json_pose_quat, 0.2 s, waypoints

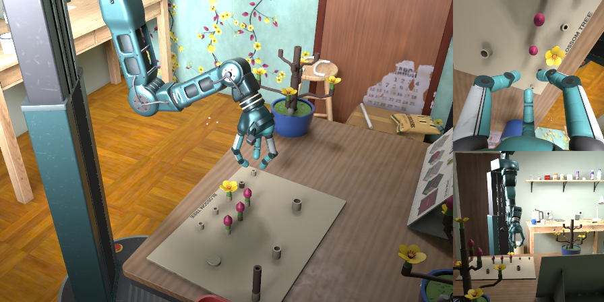R 405 -162 134, 1 1 -100, -70 71 0, 34, tips 0 -25 152, 22 13 152, -22 13 152. Base. Camera 248 -1156 824, 7 83 -55, 100 -8 0
{"arm": {"position": [0.405, -0.162, 0.134], "rotation": [0.005, -0.378, 0.926, 0.004], "gripper": 0.034, "thumb": [0.000, -0.025, 0.152], "index": [0.022, 0.013, 0.152], "middle": [-0.022, 0.013, 0.152]}, "base": [0.000, 0.000, 0.000]}

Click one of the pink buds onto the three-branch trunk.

{"arm": {"position": [0.392, -0.188, 0.106], "rotation": [0.003, -0.352, 0.936, -0.001], "index": [0.023, 0.013, 0.151], "middle": [-0.021, 0.012, 0.151]}}
